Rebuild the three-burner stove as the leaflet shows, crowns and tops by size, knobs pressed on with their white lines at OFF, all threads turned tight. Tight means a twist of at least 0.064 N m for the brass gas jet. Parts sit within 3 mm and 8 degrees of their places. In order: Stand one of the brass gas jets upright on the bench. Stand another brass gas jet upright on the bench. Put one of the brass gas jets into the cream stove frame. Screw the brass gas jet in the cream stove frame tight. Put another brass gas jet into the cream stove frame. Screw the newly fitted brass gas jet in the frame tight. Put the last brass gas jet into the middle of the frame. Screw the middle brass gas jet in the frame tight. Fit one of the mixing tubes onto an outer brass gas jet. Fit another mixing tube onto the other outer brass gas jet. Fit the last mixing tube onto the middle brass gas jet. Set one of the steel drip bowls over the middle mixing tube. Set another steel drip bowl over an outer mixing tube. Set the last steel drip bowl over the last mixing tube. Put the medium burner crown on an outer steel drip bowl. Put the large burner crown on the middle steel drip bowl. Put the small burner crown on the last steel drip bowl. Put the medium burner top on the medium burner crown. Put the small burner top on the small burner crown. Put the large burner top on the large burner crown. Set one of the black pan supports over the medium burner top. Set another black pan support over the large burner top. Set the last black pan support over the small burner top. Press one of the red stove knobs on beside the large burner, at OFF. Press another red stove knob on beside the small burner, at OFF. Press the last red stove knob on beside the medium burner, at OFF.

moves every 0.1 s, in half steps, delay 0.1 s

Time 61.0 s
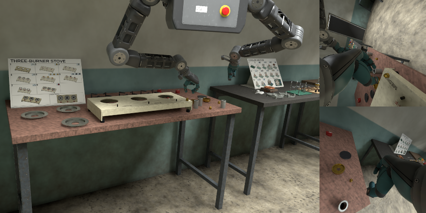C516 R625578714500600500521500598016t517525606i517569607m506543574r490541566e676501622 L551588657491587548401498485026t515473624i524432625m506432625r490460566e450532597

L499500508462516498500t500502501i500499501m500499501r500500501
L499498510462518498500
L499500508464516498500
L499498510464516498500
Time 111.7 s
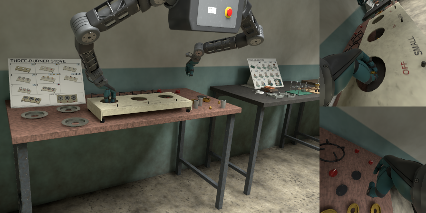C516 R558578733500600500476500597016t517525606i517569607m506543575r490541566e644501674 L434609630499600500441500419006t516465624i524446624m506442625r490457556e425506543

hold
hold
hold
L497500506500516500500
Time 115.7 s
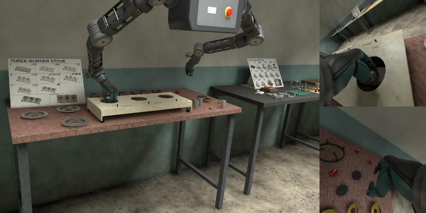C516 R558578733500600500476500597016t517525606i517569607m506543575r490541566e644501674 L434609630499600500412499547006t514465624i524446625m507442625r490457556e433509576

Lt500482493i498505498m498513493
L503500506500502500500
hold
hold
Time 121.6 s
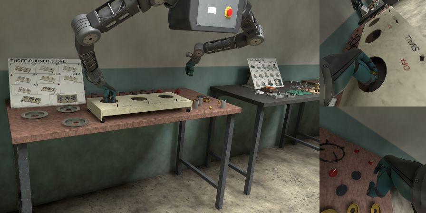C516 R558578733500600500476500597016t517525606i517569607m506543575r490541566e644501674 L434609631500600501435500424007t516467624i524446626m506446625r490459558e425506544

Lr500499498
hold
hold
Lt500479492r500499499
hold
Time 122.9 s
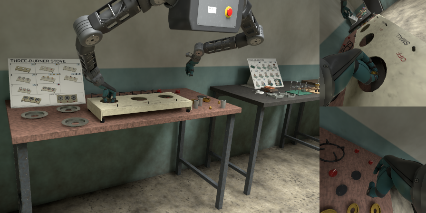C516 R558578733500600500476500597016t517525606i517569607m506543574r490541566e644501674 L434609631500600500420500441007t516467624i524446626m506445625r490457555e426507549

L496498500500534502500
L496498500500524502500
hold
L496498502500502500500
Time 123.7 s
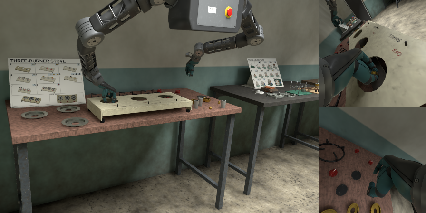C516 R558578733500600500475500597016t517525606i517569607m506543575r490541566e644501674 L434609631500600500411500454007t515467624i524446626m506445625r490457555e426508553

L494498503500532500500
L494498503500526500500
L494498503500530500500
L496498502500534502500e502496536
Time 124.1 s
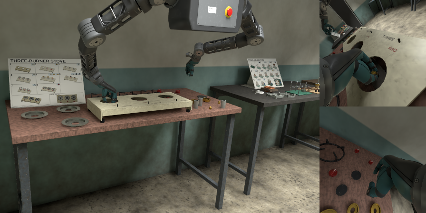C516 R558578733500600500476500597016t517525606i517569607m506543575r490541566e644501674 L434609631500600500404500473007t515467624i524446626m506445625r490457555e427509558

L496498502500524502500
Lt499480493m500510496
L494498503500502500500
hold
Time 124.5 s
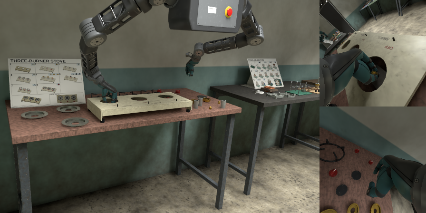C516 R558578733500600500476500597016t517525606i517569607m506543575r490541566e644501674 L434609631500600500401500487007t515467624i524446626m506445626r490457555e428509562

hold
hold
L496498502500516502500
L496498502500530502500
L494498503500532502500
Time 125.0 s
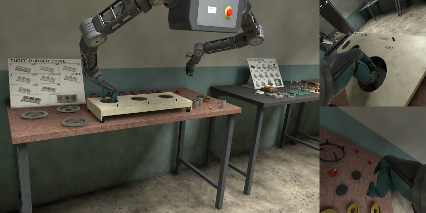C516 R558578733500600500476500597016t517525606i517569607m506543575r490541566e644501674 L434609631500600500400500493007t515467624i524446626m507445626r490457555e428509565

L494498503500528500500
L494500503500530500500
L494500503498534502500
L496498502498524502500
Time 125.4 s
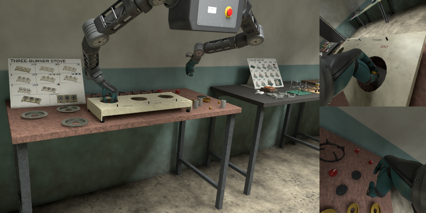C516 R558578733500600500476500597016t517525606i517569607m506543575r490541566e644501674 L434609631500600501401500511007t515467624i524446626m507445626r490457555e430509568

hold
hold
hold
L494500503500516502500
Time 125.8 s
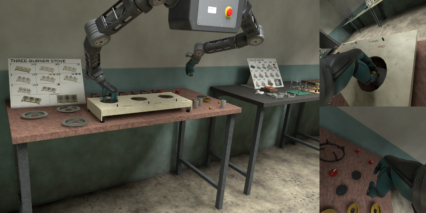C516 R558578733500600500476500597016t517525606i517569607m506543575r490541566e644501674 L434609631500600500402500522007t515467624i524446626m507445626r490457555e431509571

L494500503500530502500
L494500503500534502500
L494498503500528502500
L494498503500530502500
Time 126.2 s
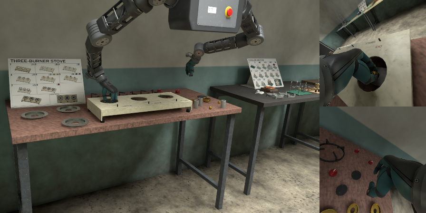C516 R558578733500600500476500597016t517525606i517569607m506543575r490541566e644501674 L434609631500600500407500536007t515467624i524445626m507445626r490457555e432509575

L494500503500532502500
L494500503500524500500
hold
hold
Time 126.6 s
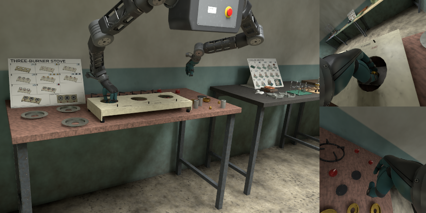C516 R558578733500600500476500597016t517525606i517569607m506543575r490541566e644501674 L434609631500600500415500553007t515467624i524445626m507445626r490457555e434509579

hold
L496500502500516502500e502492514
L496500502500532502500
L494498503500534502500
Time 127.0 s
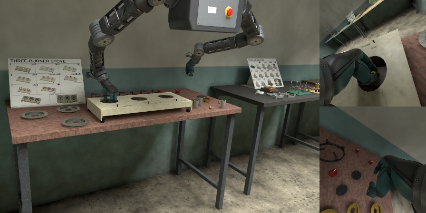C516 R558578733500600500476500597016t517525606i517569607m506543575r490541566e644501674 L434609631500600500417500556007t515467624i524445626m507445626r490457555e434509579

L494498503500528502500
L494498503500530502500
L494498503500534502500t502482494i497516494m499510495
L494498503500524502500
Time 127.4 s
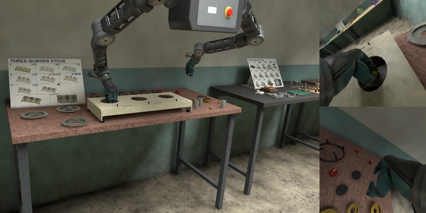C516 R558578733500600500476500597016t517525606i517569607m506543575r490541566e644501674 L434609631500600500431500572005t512465624i524444626m507446626r490457555e435508583

hold
Lt504483494m499510494
hold
hold
L492498501t502491497i497508497m499505497
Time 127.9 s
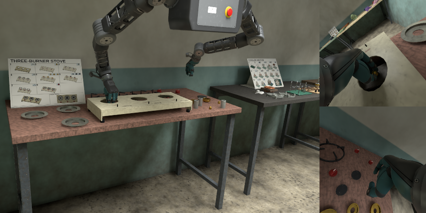C516 R558578733500600500476500597016t517525606i517569607m506543574r490541566e644501674 L435609631500600500439500579005t513465624i527445627m507446625r490457555e436508584

Lt499500500i500501500m499500500
Lt499502500i500498500m500498500
Lt500504500i500495500m500496500
Lt501508500i499490499m500491499r500501503
Lt502505500i499489499m500491499r500501505
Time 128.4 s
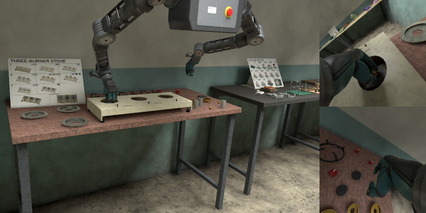C516 R558578733500600500476500597016t517525606i517569607m506543575r490541566e644501674 L434608631499600501439499579012t512468624i527441627m507441626r490457555e436508584

Lt502501500i497495499m500493499r500501506
Li498500499m500498500r500501506
L502502500500492500500i498503499m500501500r500501505
L500500500500478500500m500502501r500501504
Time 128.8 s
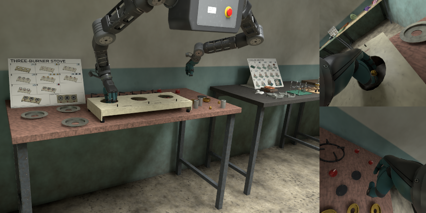C516 R558578733500600500476500597016t517525606i517569607m506543574r490541566e644501674 L434608631499600500439499579022t514471624i524434625m507434625r490459563e436508584

L500500500500452500500
L498500498500424500500m500501500
L498502498500404500500e473502439
L500502498502396500500
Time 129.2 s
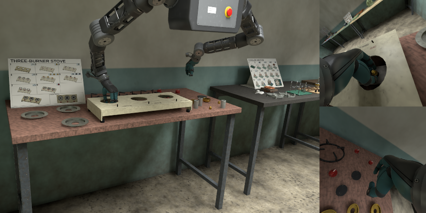C516 R558578733500600500475500597016t517525606i517569607m506543575r490541566e644501674 L433609631499600500409499542020t514470624i524435625m507436625r490460566e432509576

L500500500502394500500
L502500500502394498500e470498403
L502500500502394498500
L500498500502394500500
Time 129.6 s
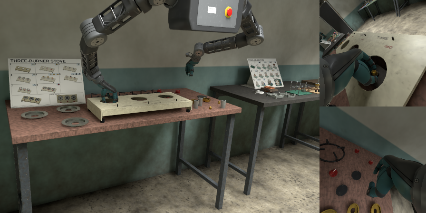C516 R558578733500600500475500597016t517525606i517569607m506543575r490541566e644501674 L434609631499600499402499480020t514470624i524436625m507436625r490460566e428509563

L500498498502394500500
L502500500502394500500e485476423
L502500500502408500500e482466452
L502500502504432500500
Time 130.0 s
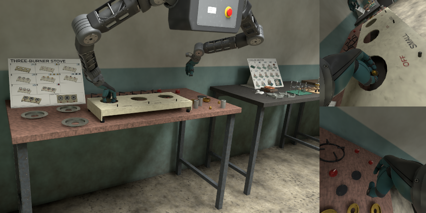C516 R558578733500600500475500597016t517525606i517569607m506543575r490541566e644501674 L433609631499600499440498420020t514470624i524436625m507436625r490460566e425506545

L500498502504460500500
L502500500502482500500
hold
hold
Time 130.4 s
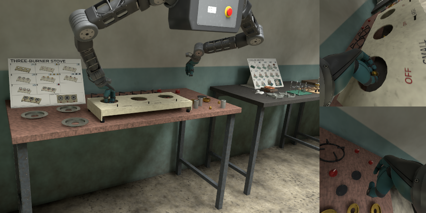C516 R558578733500600500476500597016t517525606i517569607m506543575r490541566e644501674 L433609631499600500462500408020t514470624i524436625m507436625r490460566e423502542

Lt501497500i500504500m500505500
hold
Lt501497500m500505500
Lt500502500i500504500m500505500
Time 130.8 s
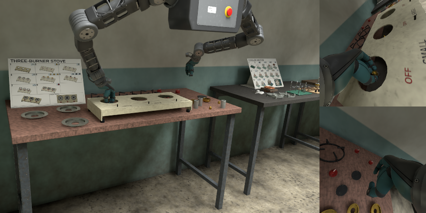C516 R558578733500600500476500597016t517525606i517569607m506543575r490541566e644501674 L433608631499600500462500408014t515468624i524439625m507440625r490460566e423502542

Li500504500m500505500
Lm500505500
Li500504500m500505500
L500500500i500504500m500500499
Li500501500m500501499
Lt501492499i499502499m499504498r500500499
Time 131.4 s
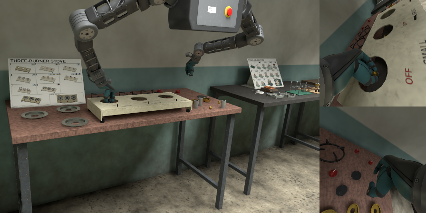C516 R558578734500600500476500597016t517525606i517569607m506543575r490541566e644501674 L433608631499600500461500408011t515471624i524444626m507446625r490460566e423502542

Lt502486496i498505497m499508497r500500497
Lt501488497i498505498m499506497
L500500498500508500500t502488497i499506498m499507497r500500497
L500500500500522500500t502488497i499507498r500500497
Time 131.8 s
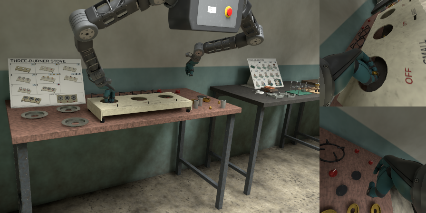C516 R558578734500600500476500597016t517525606i517569607m506543575r490541566e644501674 L433609631499600500461500408007t514467624i523443625m506447625r490460563e423502542

L500500500500530500500t502487496i499508497m500508496
L500500500500528500500t502487496i498510497m500508497r500500497
L500500498500528500500t501486495r500499497
L502500498500532500500t501485495i498510496
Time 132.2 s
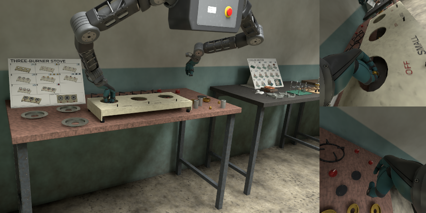C516 R558578734500600500476500597016t517525606i517569607m506543575r490541566e644501674 L433608631499600501445500417005t516467624i524443626m506449624r490460560e424504543

L502500498500530500500t500485495i498511496r500499498e500504518
Lt500483495i497513495m500506497r500499498
Lt500481494i497514495m500507497
Lt500480493r500499499
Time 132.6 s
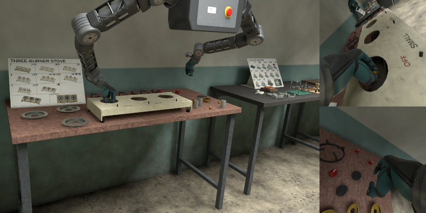C516 R558578734500600500476500597016t517525606i517569607m506543575r490541566e644501674 L433608631499600501433500426005t516466624i524443626m507451625r490458556e424505546

Lm499507496r500499499
L502500496498504498500
L502502496498516500500
L502502496498528500500
L502500496498530500500
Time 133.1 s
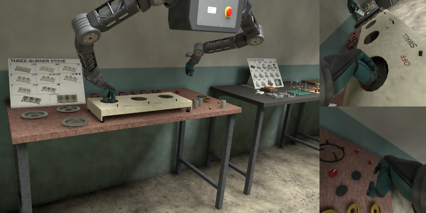C516 R558578734500600500476500597016t517525606i517569607m506543575r490541566e644501674 L433608631499600501430500429004t516466624i525443626m506451624r490457556e424505547

L502500496498528500500
L502500496500530500500t499480493i496515494m499505497
L500500496500534500500
L500500496500524500500
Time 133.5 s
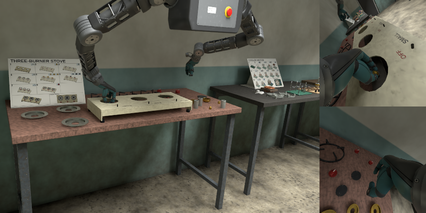C516 R558578734500600500476500597016t517525606i517569607m506543575r490541566e644501674 L433608631499600501417500445004t516466624i525443626m506452624r490457556e425507551

hold
Lt497488496i496513495m500502500
L500500500498500500500t497486495i496514494m500503499
Lt497484494i496515494m500504498
